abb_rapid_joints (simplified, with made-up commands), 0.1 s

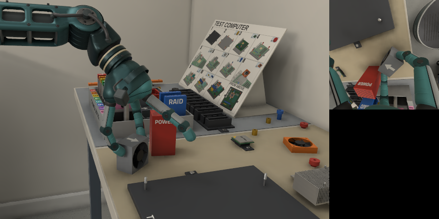R joints -5 7 80 -41 -55 -113, 511 -33 63, 20 -4 -98, -69 71 -17, 116, tips 0 -116 131, 36 21 155, -35 20 155. Torso joints 825. Base. Camera 385 -624 331, 27 91 -32, 96 -27 3
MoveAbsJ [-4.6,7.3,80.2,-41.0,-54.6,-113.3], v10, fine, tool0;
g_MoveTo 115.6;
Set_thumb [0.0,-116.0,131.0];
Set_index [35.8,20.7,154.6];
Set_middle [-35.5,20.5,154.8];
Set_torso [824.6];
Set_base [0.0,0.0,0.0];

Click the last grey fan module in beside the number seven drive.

MoveAbsJ [-4.6,7.1,81.5,-40.5,-55.4,-114.1], v60, fine, tool0;
g_MoveTo 100.6;
Set_thumb [0.0,-116.3,131.7];
Set_index [17.9,10.8,150.7];
Set_middle [-16.5,9.1,150.0];
Set_base [0.1,0.0,0.0];
